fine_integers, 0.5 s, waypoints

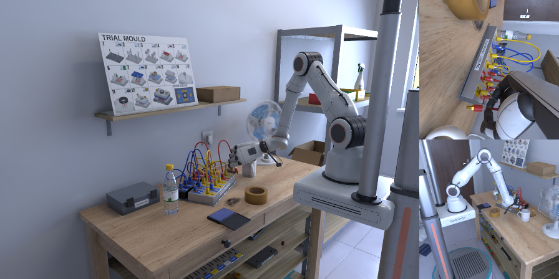R 674 -85 86, 83 -14 -55, 17 99 0, 0, tips 25 55 155, 27 77 157, 10 62 93, -14 57 84, -30 58 75. Base. Camera -306 1176 641, 65 -72 -25, -74 -67 0
67416,-8481,8616,1813,21433,-983,0,2519,5478,15470,2658,7663,15685,950,6169,9326,-1361,5736,8358,-3023,5776,7531,0,0,0

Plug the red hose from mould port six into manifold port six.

67686,-8604,11251,1803,21437,-986,0,2597,6729,14881,2877,6470,15002,949,6320,8950,-1456,6006,7955,-3030,5892,7237,2,5,0
